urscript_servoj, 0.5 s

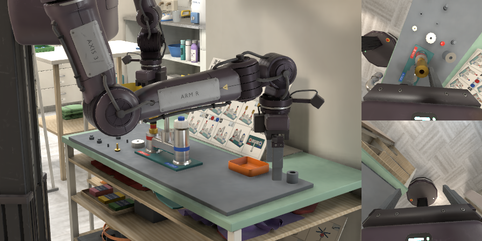R joints 12 -5 -26 87 7 -100 19, 477 -36 178, 0 0 -100, 0 -100 0, 110. L joints 1 111 -74 106 -16 5 66, 159 566 167, 0 1 -100, 48 88 1, 34. Torso joints 931. Base. Camera 335 -1282 608, -5 97 -25, 100 4 -2
servoj([0.2147, -0.0821, -0.4586, 1.5194, 0.1284, -1.7485, 0.3382]) # right
rq_move(0) # right
servoj([0.0193, 1.9443, -1.2941, 1.8524, -0.2760, 0.0933, 1.1458]) # left
rq_move(176) # left
set_torso([0.931])
set_base([0.000, 0.000, 0.0000])

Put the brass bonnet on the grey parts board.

servoj([0.2181, -0.0839, -0.4608, 1.5121, 0.1289, -1.7462, 0.3402]) # right
servoj([-0.0226, 2.0088, -1.1694, 1.8105, -0.3488, 0.2131, 1.0414]) # left
rq_move(200) # left
set_base([0.000, 0.000, -0.0004])
